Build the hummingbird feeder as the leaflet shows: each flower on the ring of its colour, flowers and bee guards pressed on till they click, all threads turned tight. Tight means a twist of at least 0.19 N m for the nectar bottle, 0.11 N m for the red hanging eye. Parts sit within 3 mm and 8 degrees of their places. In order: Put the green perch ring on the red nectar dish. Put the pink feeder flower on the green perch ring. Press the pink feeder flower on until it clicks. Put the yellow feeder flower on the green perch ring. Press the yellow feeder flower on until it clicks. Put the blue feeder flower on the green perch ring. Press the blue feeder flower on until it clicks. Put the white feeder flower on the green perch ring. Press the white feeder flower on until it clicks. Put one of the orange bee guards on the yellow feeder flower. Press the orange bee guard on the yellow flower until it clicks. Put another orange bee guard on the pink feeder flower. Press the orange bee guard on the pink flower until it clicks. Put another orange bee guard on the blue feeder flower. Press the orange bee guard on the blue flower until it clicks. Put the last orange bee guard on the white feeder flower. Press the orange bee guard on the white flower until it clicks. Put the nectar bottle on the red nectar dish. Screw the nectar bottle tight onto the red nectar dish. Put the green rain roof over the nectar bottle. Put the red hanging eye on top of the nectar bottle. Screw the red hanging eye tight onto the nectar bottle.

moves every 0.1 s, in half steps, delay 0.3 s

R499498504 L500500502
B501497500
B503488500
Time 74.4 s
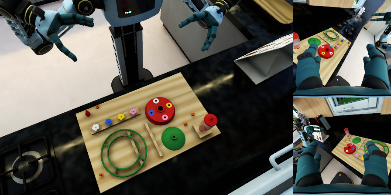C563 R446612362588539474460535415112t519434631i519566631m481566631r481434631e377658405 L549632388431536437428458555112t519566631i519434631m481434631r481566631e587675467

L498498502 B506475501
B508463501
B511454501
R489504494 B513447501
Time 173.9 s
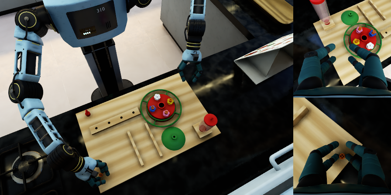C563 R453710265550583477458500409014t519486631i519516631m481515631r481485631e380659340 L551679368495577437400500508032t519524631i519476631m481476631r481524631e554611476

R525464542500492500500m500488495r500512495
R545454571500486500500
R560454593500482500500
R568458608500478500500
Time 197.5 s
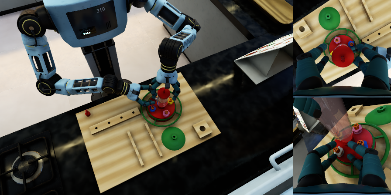C563 R508701354589544491469545416025t519479631i519521631m481520631r481479631e384689367 L520676345497595470401500510072t519544631i519456631m481456631r481544631e551657426

Rm500504501 L499504504534476499500e495450463
Rm500505501 L501500504520434501500e507438481
Rm500506502 L501498504508396501500e516426498
Rm500507502 L501498504502374500500
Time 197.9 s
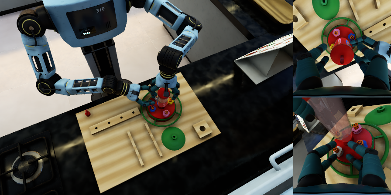C563 R508702354589544490469544416025t519479631i519521631m481518630r481479631e384689368 L520677347499600494401500510072t519544631i519456631m481456631r481544631e550649417

Rm500508502 L499498504500366500500e508468503
Rm500508502 L500498502500364500500
Rm500509502 L500498500500364500500
L498498500500364500500
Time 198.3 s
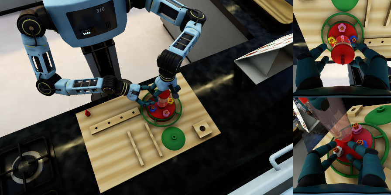C563 R508702354589544490469544416025t519479631i519521631m481518630r481479631e384689368 L520677347500600500410500455072t519544631i519456631m481456631r481544631e551639415

Rm500510502 L498500502500364500500
L498500502500364500500
Rm500511503 L500500502500364500500e500490498
L500500500500362500500
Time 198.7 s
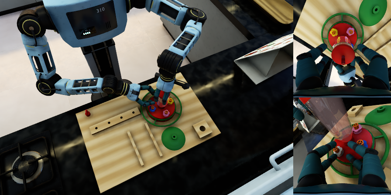C563 R508702354589544490469544416025t519479631i519521631m481518630r481479631e384689367 L520677347500600500468500405072t519544631i519456631m481456631r481544631e552638415

R498508502m500511503 L500498500500362500500
Rm500512503 L498498500500364500500
L498500502500364500500
L500500502500364500500
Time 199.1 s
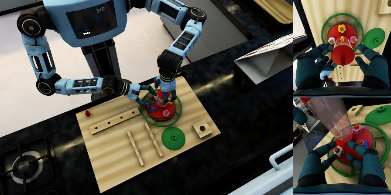C563 R508702354590544490469544416025t519479631i519521631m481519631r481479631e384689368 L520677347500600500544500410072t519544631i519456631m481456631r481544631e552638415

Rm500513502 L500500502500364500500
L500500500500364500500
Rm500514502 L498500500500386500500
L500500500500428500500
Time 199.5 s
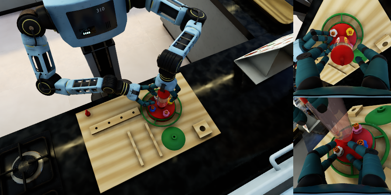C563 R508702354590543490469544416025t519479631i519521631m481519631r481479631e384689368 L520677347500600500594500467072t519544631i519456631m481456631r481544631e552638415

Rm500514503
Rm500515503 L500498502
hold
Rm500515503
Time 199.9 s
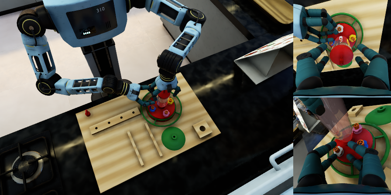C563 R508702354590543490469544416025t519479631i519521631m481519630r481479631e384689368 L520677347500600500597500523072t519544631i519456631m481456631r481544631e551639415

Rm500516503
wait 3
Rm500517503
L498500498
hold
hold
Rm500517502 L500500500
Rm500518502
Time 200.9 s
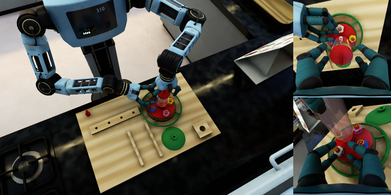C563 R508701354590543491470545416025t519479631i519521631m481520631r481479631e384689368 L520677347500600500596500527072t519544631i519456631m481456631r481544631e551639415

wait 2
L498500500
Rm500518503 L498500498
hold
Rm500519503
hold
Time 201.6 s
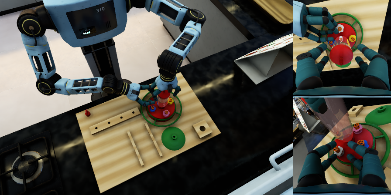C563 R508701354590543491470545416025t519479631i519521631m481520631r481479631e384689368 L520677347500600500596500527072t519544631i519456631m481456631r481544631e551639415

hold
Lt500488500i500512500m500512500r500488500
hold
Lt500488500i500512500m500512500r500488500
Rm500519503 Lt500493500i500507500m500508500r500492500
Lt500493499i500511498m500511498r500489498
